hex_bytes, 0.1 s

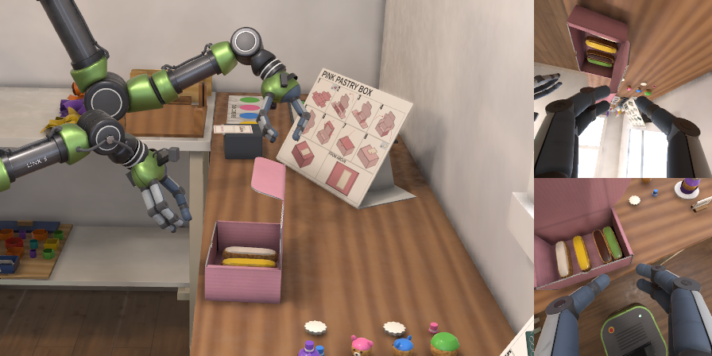R -152 672 1522, 57 79 -22, -31 -5 -95, 35, tips 0 -27 146, 12 25 146, -12 26 147. L 57 567 1764, 9 72 -69, 98 5 18, 34, tips 0 26 146, 12 -25 146, -12 -25 147. Base. Camera 1690, 1 36 93, 100 -3 0

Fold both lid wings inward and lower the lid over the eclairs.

83B81B8187F08D3704B8E8008008008008008008008008008797FF8657F17FF7EDBBA800800800800800800800800800800800800
